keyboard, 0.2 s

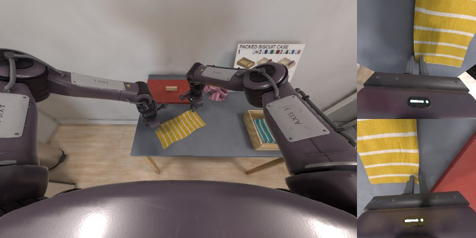R 91 609 482, -3 100 -2, -53 0 85, 12. L -135 609 341, 3 100 2, 53 0 -85, 12. Base. Head 0 56. Camera 625, 0 83 55, 100 0 0

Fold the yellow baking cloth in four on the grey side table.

R> a1 r1 w2 z9 L> a1 w2 z9
